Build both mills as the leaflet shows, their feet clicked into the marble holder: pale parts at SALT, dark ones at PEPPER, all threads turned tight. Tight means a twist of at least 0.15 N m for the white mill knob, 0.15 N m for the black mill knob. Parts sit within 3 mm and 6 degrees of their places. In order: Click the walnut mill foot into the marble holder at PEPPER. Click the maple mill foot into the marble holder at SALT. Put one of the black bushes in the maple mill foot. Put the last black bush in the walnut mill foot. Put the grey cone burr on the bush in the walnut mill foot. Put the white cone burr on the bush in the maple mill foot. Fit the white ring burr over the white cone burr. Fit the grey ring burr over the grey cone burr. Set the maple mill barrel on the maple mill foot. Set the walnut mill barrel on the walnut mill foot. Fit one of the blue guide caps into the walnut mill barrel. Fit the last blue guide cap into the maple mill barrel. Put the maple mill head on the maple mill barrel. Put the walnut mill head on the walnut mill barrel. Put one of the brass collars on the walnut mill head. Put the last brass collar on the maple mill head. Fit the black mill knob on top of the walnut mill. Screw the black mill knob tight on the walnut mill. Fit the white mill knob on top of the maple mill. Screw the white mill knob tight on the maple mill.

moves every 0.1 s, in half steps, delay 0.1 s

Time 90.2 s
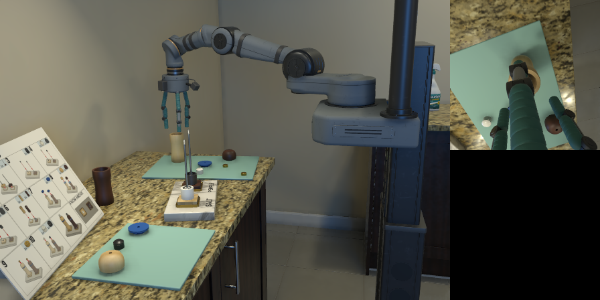C515 R449591665497600500476499597077e501511634

hold
hold
R498528501
R497554499
R498554501
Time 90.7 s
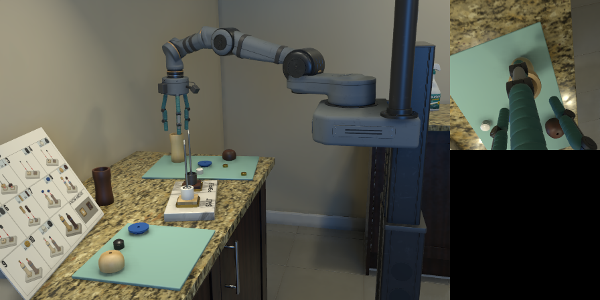C515 R449595665497600500475499597077e501512634

R497534502
R498516501
hold
R500500500
R500500500500500500466
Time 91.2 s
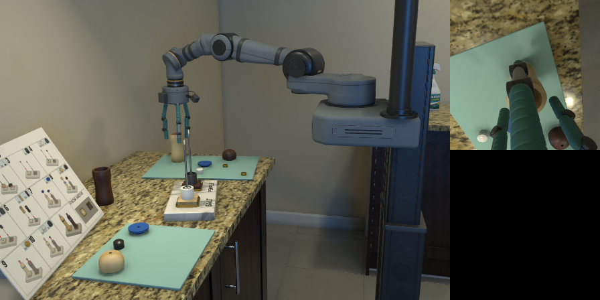C515 R448601665497600500475499597077e500516634

hold
hold
hold
hold
hold
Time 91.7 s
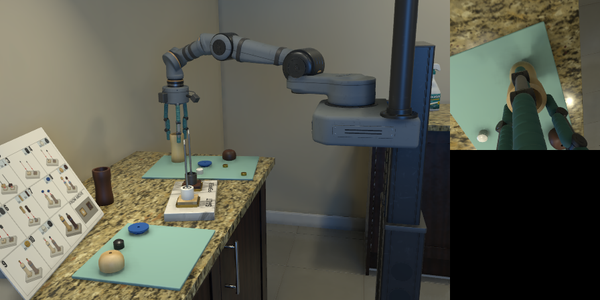C515 R448601665497600500476499597053e500516634

hold
hold
hold
hold
R502468492
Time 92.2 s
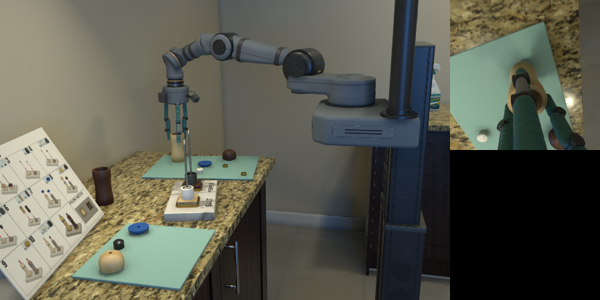C515 R448601665497600500475499597052e500516634

R504436481
R511424450
R519430422
R520434409501500497500
R522436408
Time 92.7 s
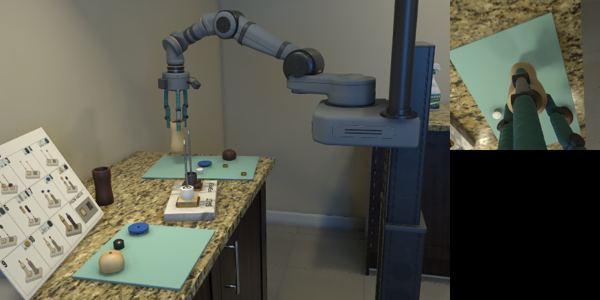C515 R451585653496600501476498597052e503498628

R520438409498500497500
R520438409
R520438409498500497500
R519438407
R519438407498500497500e529462453
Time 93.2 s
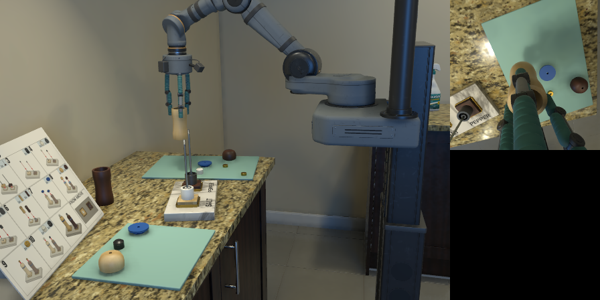C515 R457568629497600501476498597052e511479612

R520438409
R520438409
R519440407
R516444402498500497500
R515452400
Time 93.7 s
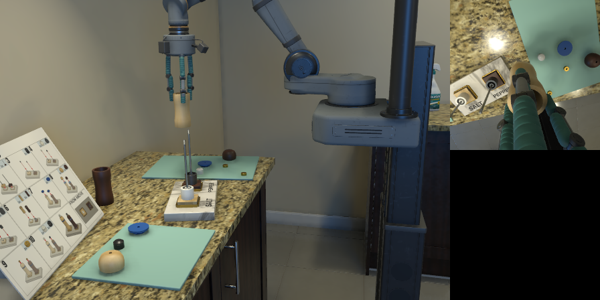C515 R462552604498600500476499597052e521468598

R513462397
R512472393
R513482390501500497500
R512490388
R510494389499500498500
